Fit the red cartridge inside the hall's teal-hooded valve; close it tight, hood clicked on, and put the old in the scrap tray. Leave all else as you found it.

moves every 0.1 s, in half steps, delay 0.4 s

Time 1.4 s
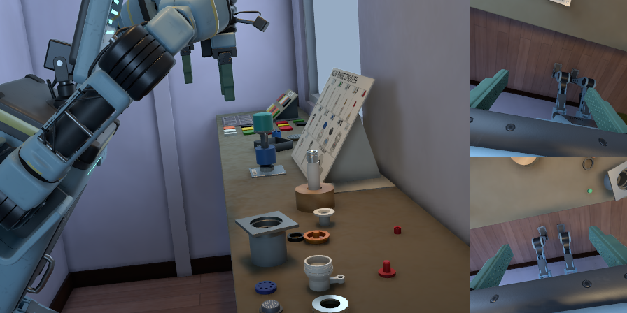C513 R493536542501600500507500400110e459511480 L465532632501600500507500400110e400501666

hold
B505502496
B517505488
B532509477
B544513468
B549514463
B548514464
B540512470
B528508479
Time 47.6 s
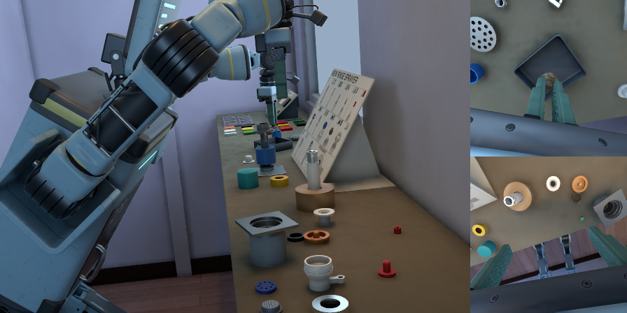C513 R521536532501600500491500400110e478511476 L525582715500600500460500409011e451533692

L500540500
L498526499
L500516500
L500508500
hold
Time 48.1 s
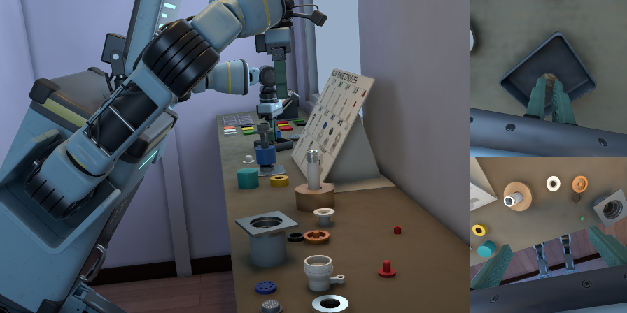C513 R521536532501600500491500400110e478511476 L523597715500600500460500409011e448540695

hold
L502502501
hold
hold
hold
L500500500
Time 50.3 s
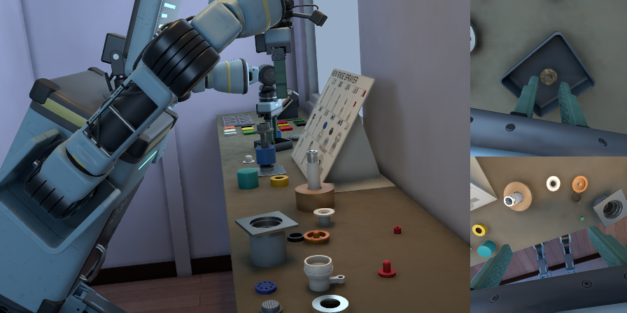C513 R521536532501600500491500400110e478511476 L523593715500600500460500408030e448539695

L501424432
L499448410
L499470398
L500486394
L500496392e496476486
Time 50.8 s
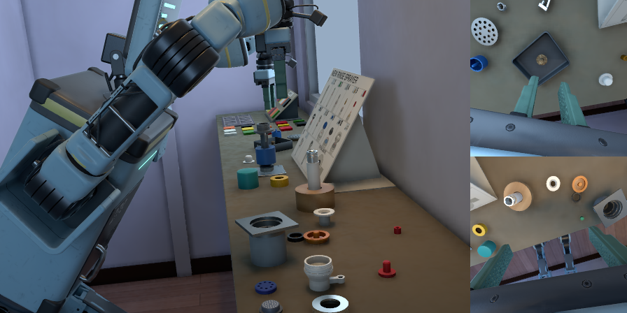C513 R521536532501600500491500400110e478511476 L523565708500600500460500409030e450527690

L498502391e499472483
L498502391
L499500389
L501502390
L501502390
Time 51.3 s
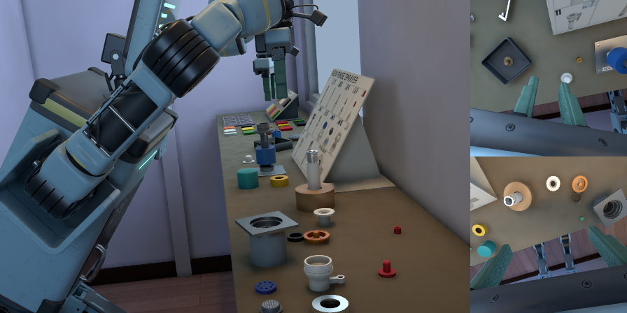C513 R521536532501600500491500400110e478511476 L522557681500600501460501409030e447519686

L499502389
L498500391e527476464
L500500392e535486466
L501502390e544496469
L501502396e552506473
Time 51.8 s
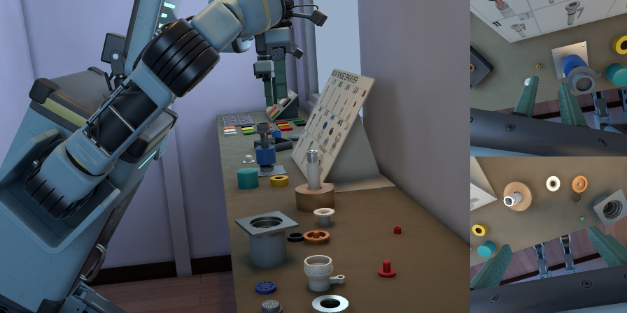C513 R521536532501600500491500400110e478511476 L522557651500600501460501409030e451510678

L500500406e551510475
L501500425e542508477
L501500446e530508482
L501500469498498499500e519508493
Le508506500
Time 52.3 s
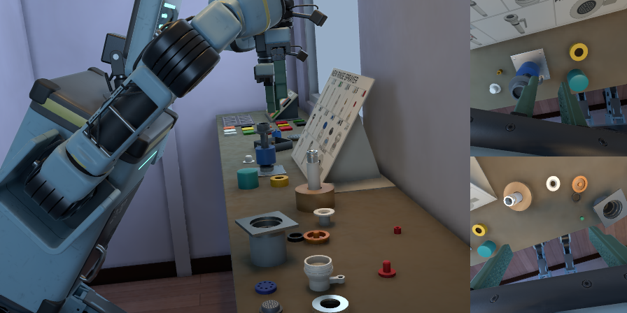C513 R521536532501600500491500400110e478511476 L521557621500600501459501409030e461507669

hold
L500500500
hold
L500500500
B501497499
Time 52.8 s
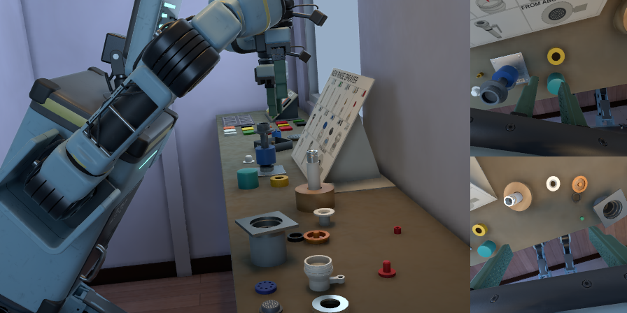C513 R521536532501600500491500400110e478511476 L521557608500600500460500408030e469509664

B503494498
B504491497
B505488495
B506484494
B508482494
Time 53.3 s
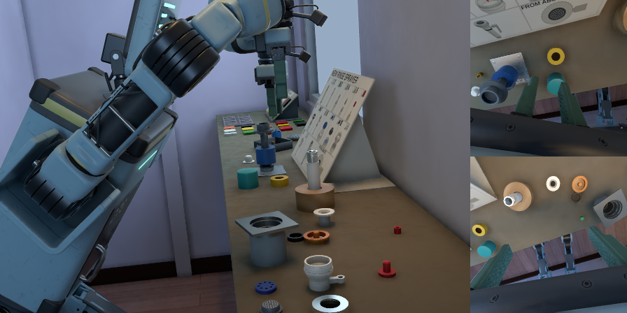C513 R521536532501600500491500400110e478511475 L521557608500600500460500408030e469509664

B509479493
B510477492
B511474491
B512472490
B512470489
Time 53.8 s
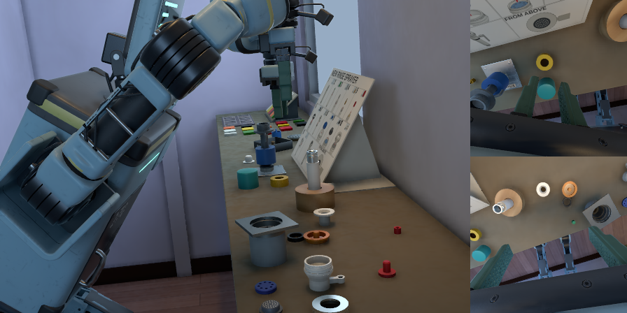C513 R523536520501600500489500401110e479511463 L525557596500600500458500409030e475509652

B513468488
B514466488
B515465487
B515464487
B516463487
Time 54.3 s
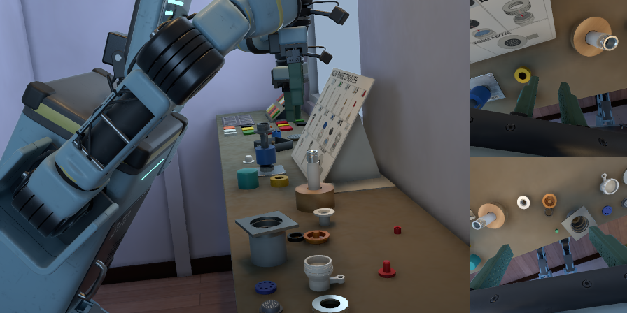C513 R526536502501600500486500401110e480511448 L531557578500600500455500411030e482509637

B516462487
B516461486
B516461486
B516461486
B516461486
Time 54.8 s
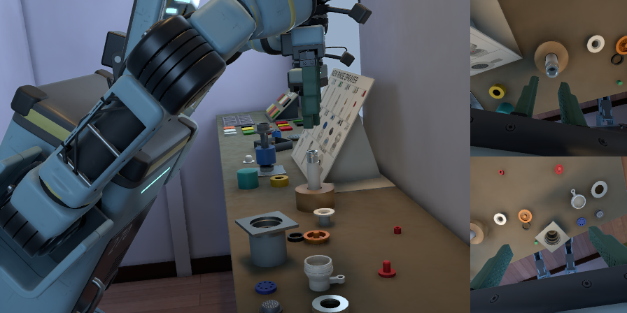C513 R530536476501600500481500402110e481511424 L538557551500600500451500413030e492509613

B516462486
B516463486
B515464487
B514465488
B514466488
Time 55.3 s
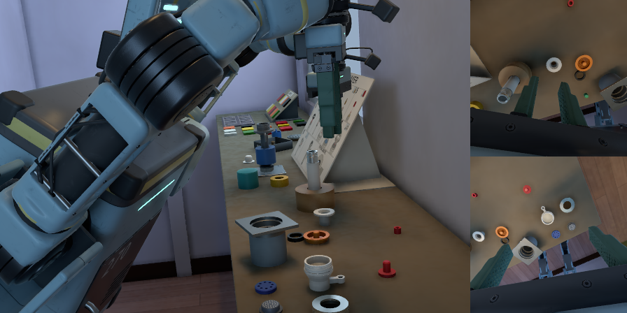C513 R532536446501600500476500403110e481511397 L544557522500600500446500416030e502509585

B514467488
B513469489
B512472490
B511475491
B510477491
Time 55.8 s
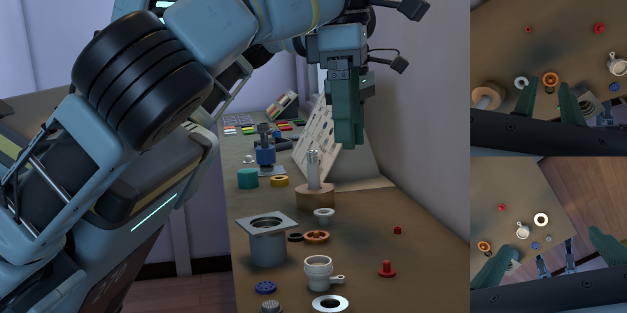C513 R533536419501600500471500404110e479511373 L549557494500600500442500418030e509509560

B509479492
B507481494
B506484495
B505488495
B504491496
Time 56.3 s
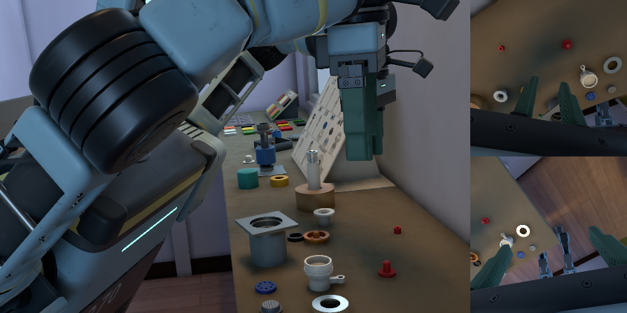C513 R533536398501600500467500406110e477511354 L551557472500600500439500421030e515509540

B503494498
B502496499
hold
hold
hold
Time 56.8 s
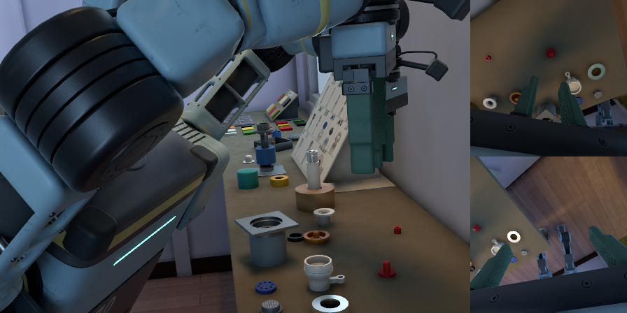C513 R532536387501600500465500406110e475511344 L552557461500600500437500422030e517509529

hold
hold
L500518500
L500538500
L500560500
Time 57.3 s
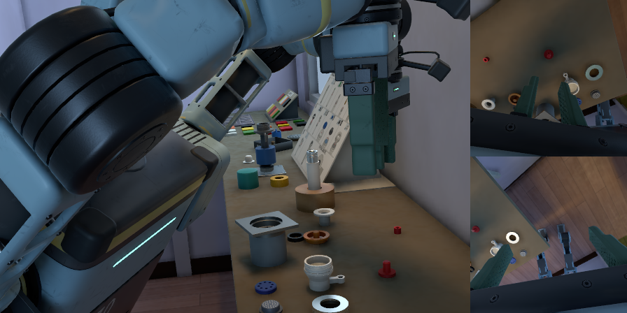C513 R532536386501600500465500406110e475511343 L552557460500600500437500422030e517509528

L501576498
L501588498
L500590500
L500580500
L500566500
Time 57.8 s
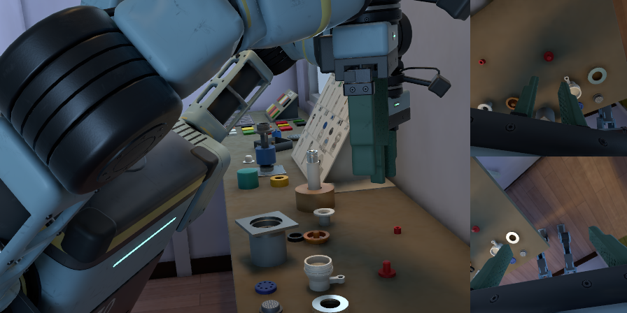C513 R532536386501600500465500406110e475511343 L552565460500600500437500422030e518511529

L500548500
L498532499
L498514499
L500504500
hold
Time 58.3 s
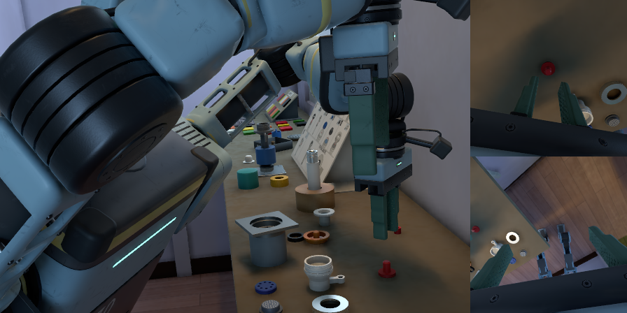C513 R532536386501600500465500406110e475511343 L553589459500600500437500422030e524518529

hold
L500520500
L501538502
L501542502
L500532500
L500518500
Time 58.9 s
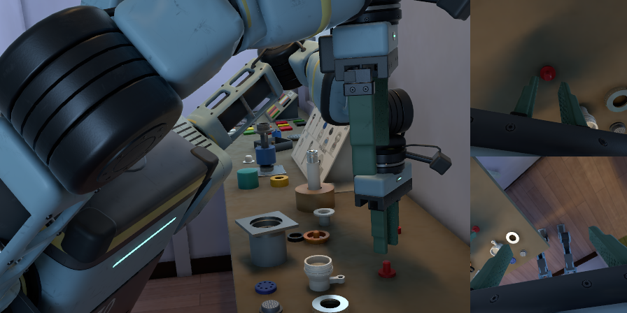C513 R532536386501600500465500406110e475511343 L553592459500600500437500422030e525518529

L500506500
hold
hold
L500500500500500500479
hold
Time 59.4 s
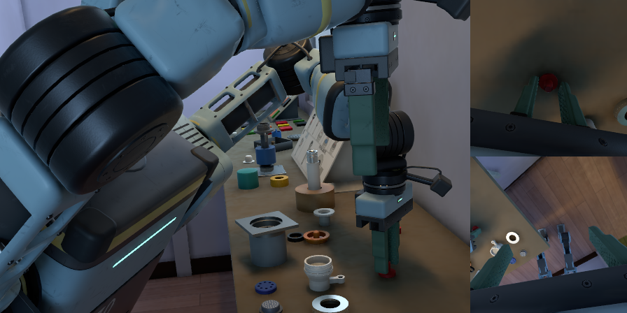C513 R532536386501600500465500406110e475511343 L553600460500600500437500422030e527521528

hold
hold
L500500500500500500496
hold
L500496500
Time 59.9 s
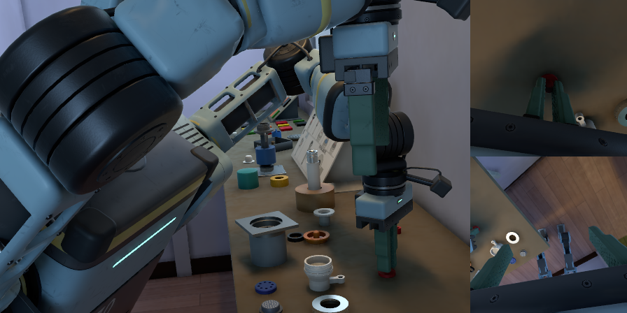C513 R532536386501600500465500406110e475511343 L553601459500600500437500422011e527521528

L500480500
L500458500
L502432501e485486510
L502414501
L501406504
L501402511
L501404525
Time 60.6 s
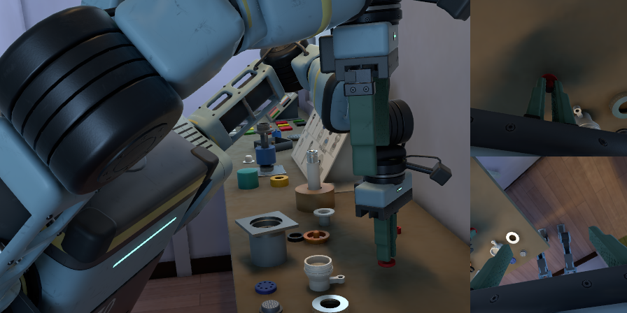C513 R532536386501600500465500406110e475511343 L553594460500600500437500422011e525519528

L500412542
L500428563
L502446580
L502468592
L502486599
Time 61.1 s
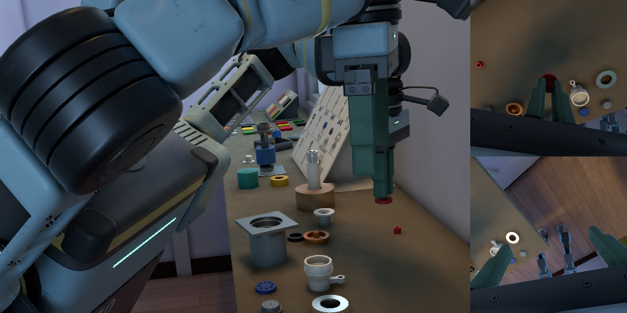C513 R532536386501600500465500406110e475511343 L553568464500600500437500422011e519513532

L502496601
L501500602e473554563
L501500602
L500500600e468542547
L501502588e462526537
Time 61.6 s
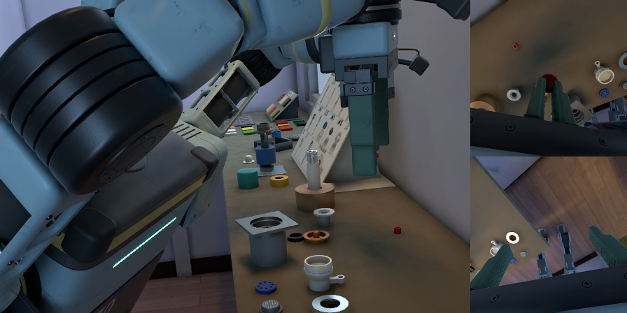C513 R532536386501600500465500406110e475511343 L553557487500600499437499422011e510518547

L501502575e467518528
L502500557e474508517
L501500538e483500510
L501500517e491498504
L501500504
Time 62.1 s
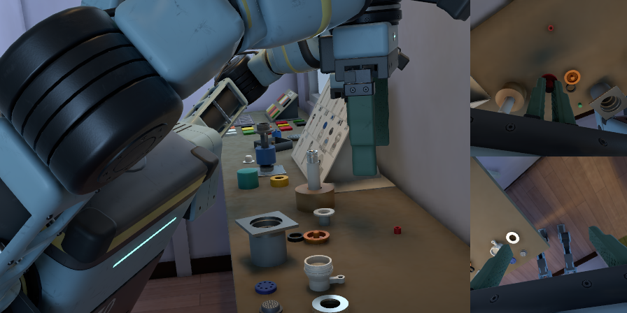C513 R532536386501600500465500406110e475511343 L554557514500600499437499422011e501530561

hold
hold
hold
B499502501
B498506503
B496510505
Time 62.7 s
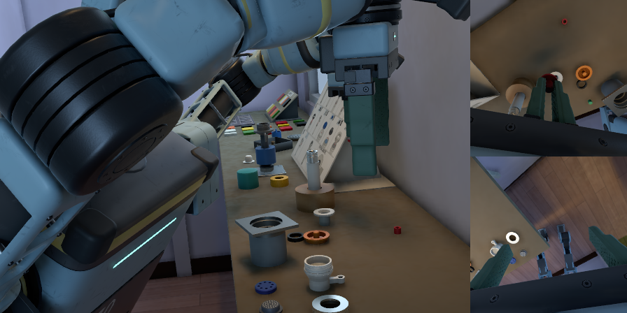C513 R532536386501600500465500406110e475511343 L554557521500600500437500422011e497531564

B494514507
B493517509
B492521511
B491524512
B489527514
B488529515
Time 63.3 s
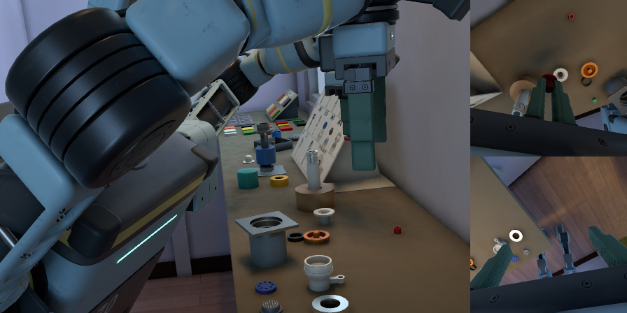C513 R533536392501600500466500406110e476511348 L553557527500600500438500421011e495531569

B487532517
B486534518
B485535518
B485536518
B485537519
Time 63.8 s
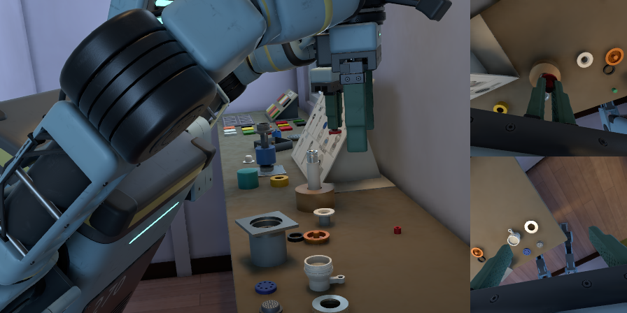C513 R534536412501600500471500404110e480511366 L548557548500600500442500418011e488531588

B485537520
B485537520
B485537519
B485536518
B486535518
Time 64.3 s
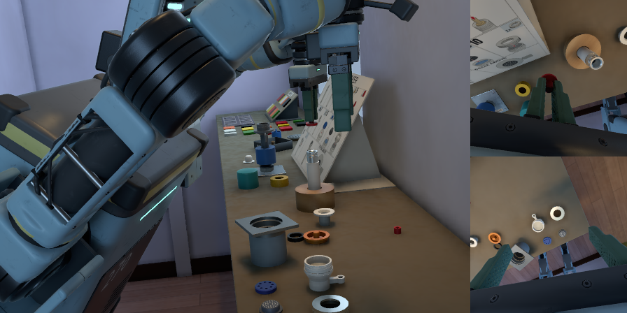C513 R535536441501600500478500402110e484511392 L539557578500600500448500414011e477531613

B487533517
B488530516
B488527514
B489525513
B491522512
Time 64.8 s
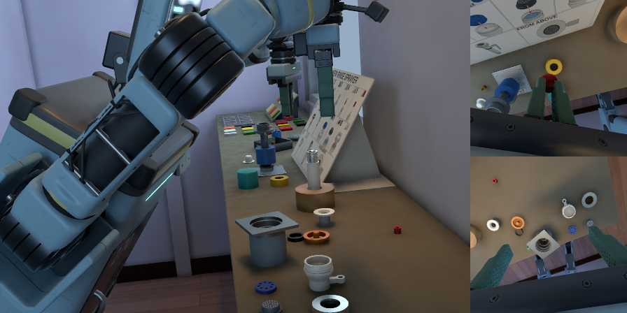C513 R533536472501600500485500401110e487511418 L527557608500600500455500411011e463531639

B493519510
B494515508
B496512506
B497508504
hold
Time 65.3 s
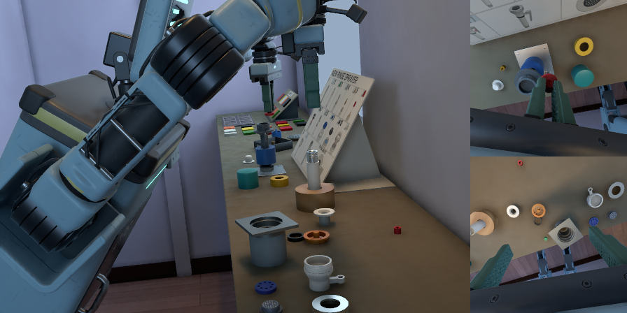C513 R531536494501600500490500400110e487511438 L517557630500600500460500409011e451531657

hold
hold
hold
hold
hold
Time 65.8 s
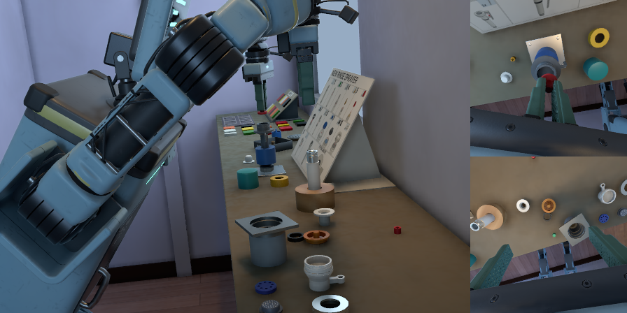C513 R530536502501600500492500400110e487511445 L513557638500600500461500408011e447531663

hold
L500500506
L499500512e494498500
hold
L499500504
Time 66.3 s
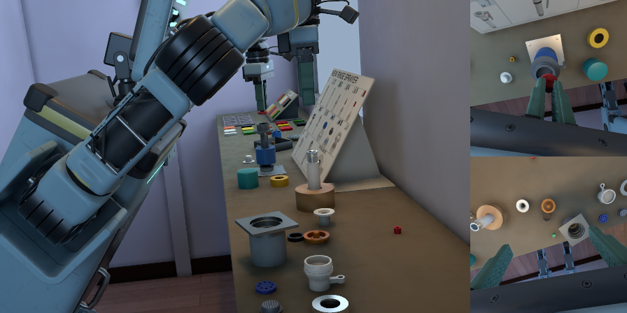C513 R530536502501600500492500400110e487511445 L514557637500600500461500408011e447531663

L500500500
L500500500
hold
hold
L500514500e496500501
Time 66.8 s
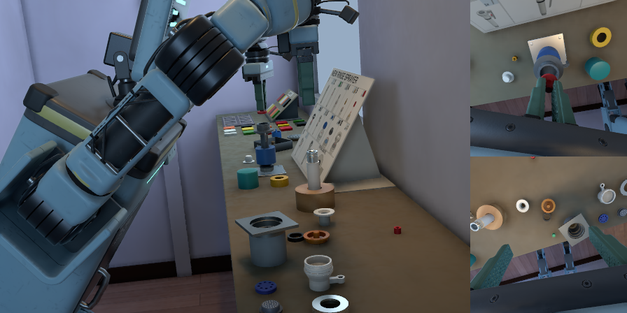C513 R530536502501600500492500400110e487511445 L513557639500600500461500408011e446531663

L500526500e491500502
L500528500e491502502
L500526500e493504502
L500520500e493502502
L500514500e496500501
L500514500e498502501
L500516500
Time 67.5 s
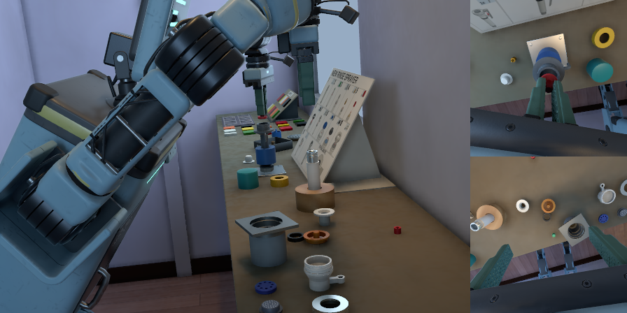C513 R530536502501600500492500400110e487511445 L513562639500600500462500408011e445531663

L500520500
L500522500
L500510500
L500502500
hold
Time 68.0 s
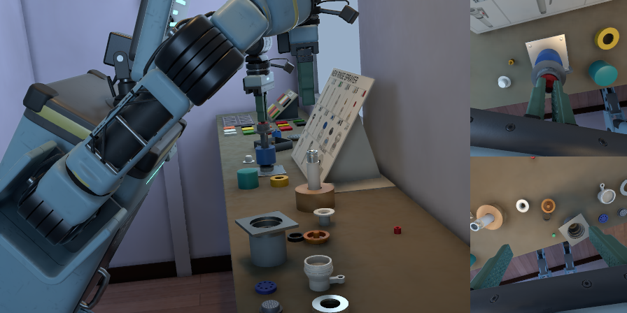C513 R530536502501600500492500400110e487511445 L513566639500600500462500408011e444532664

hold
hold
L500502500500500500525
hold
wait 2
L500488500500498500500
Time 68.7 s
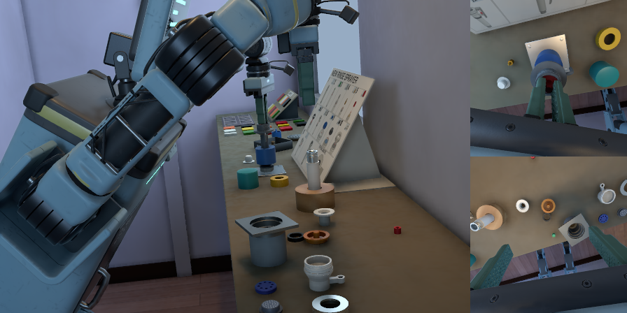C513 R530536502501600500492500400110e487511445 L513567639500600500461500408013e443533664

L499466502500492500500
L492458521500490500500e484460485
L479466556500488500500e462462487
L469482585500488500500e448474491
L465500598500490500500e448484493
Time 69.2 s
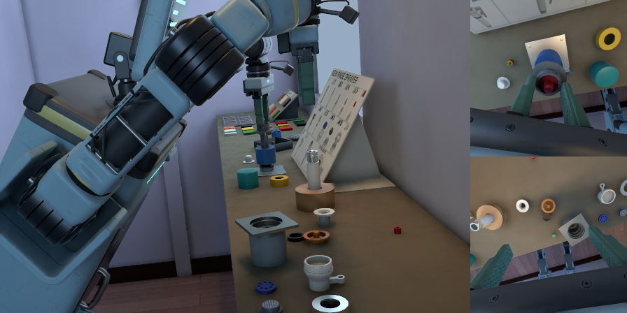C513 R530536502501600500492500400110e487511445 L513566639500600500462500408036e443532664

L466522596500490500500e454490495
L467544590502488501500e461502499
L472566575502488501500e469518508
L480588553500488500500e478530512
L489596532500488500500
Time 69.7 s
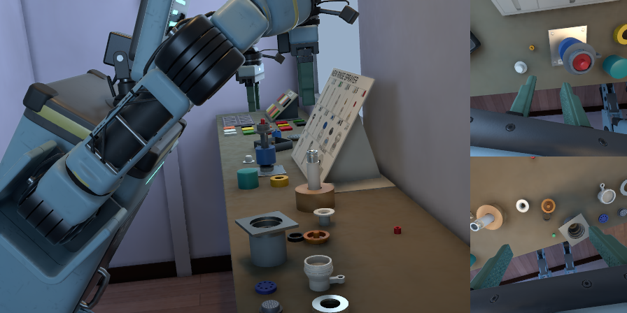C513 R530536502501600500492500400110e487511445 L508560656500600500472500404036e433525661

L494590515502490501500e492532512
L498572506502490501500e497526512
L499552502500488500500
L500530500500490500500
hold
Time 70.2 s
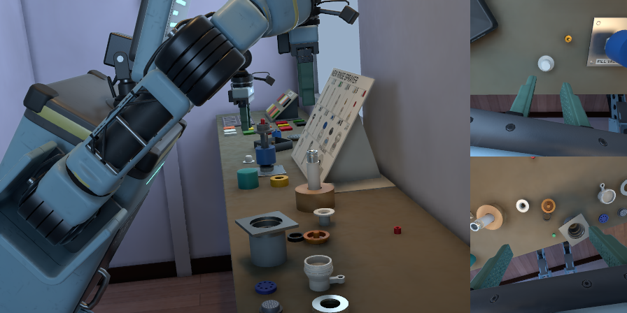C513 R530536502501600500492500400110e487511445 L501579673500600499483499401036e425530663

hold
hold
hold
L500514500
L500528500
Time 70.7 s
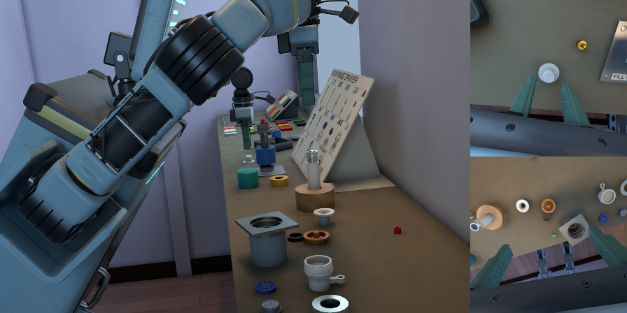C513 R530536502501600500492500400110e487511445 L501592674500600500492500400036e425534665

L500538500
L500540500
L500534500
L500522500
L500510500
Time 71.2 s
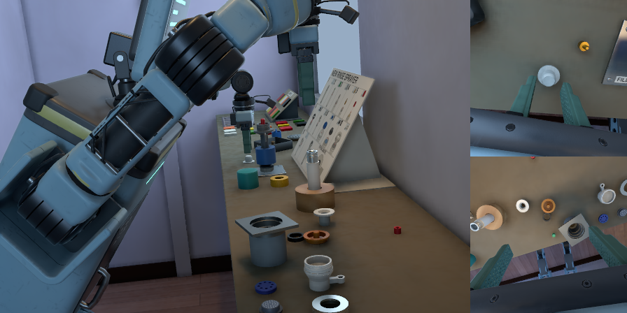C513 R530536502501600500492500400110e487511445 L501596674500600500491500400036e425534665

hold
hold
L500500500500500500484
hold
hold
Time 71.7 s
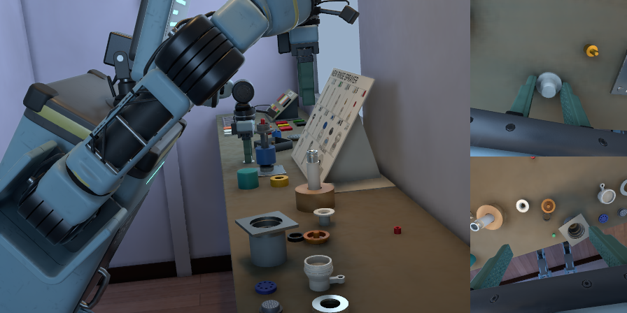C513 R530536502501600500492500400110e487511445 L501602674500600500491500400036e426536666

L500500500500500500496
L500498500
L500480500
L500458500
L500434500
L500416500
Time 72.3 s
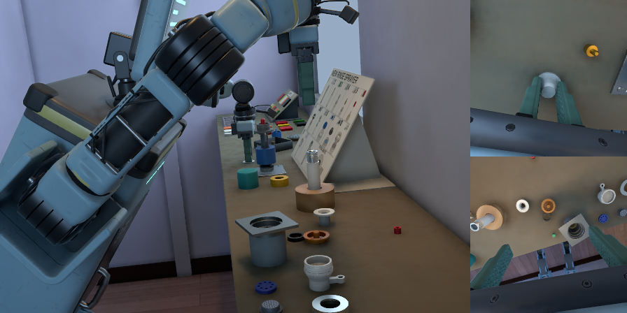C513 R530536502501600500492500400110e487511445 L501602674500600500491500400022e426536666

L501406496
L505404491
L509408478
L515412463
L521426444
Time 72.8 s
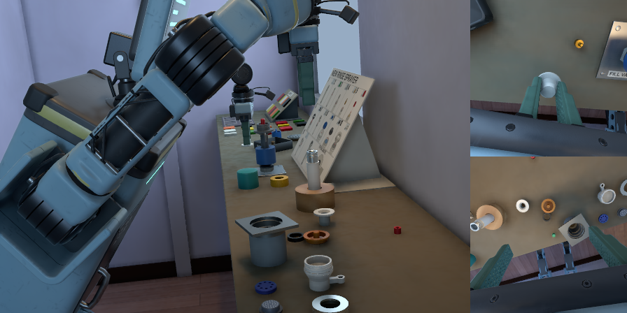C513 R530536502501600500492500400110e487511445 L501586674500600500491500400022e425533665

L525444428e527456479
L530466417500500500500e528456477
L532482411
L530494419
L525502430
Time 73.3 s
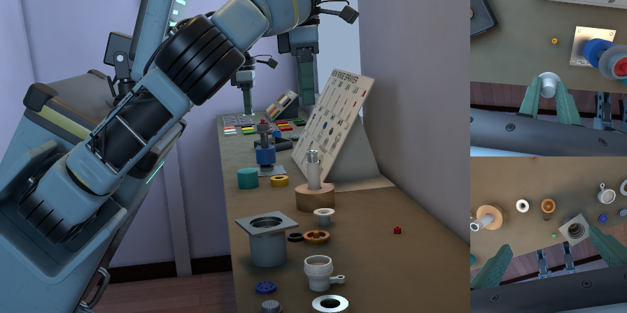C513 R530536502501600500492500400110e487511445 L505562664500600500491500400022e429526662

L519506449
L511504468
L506504485
L501502496
L500500500
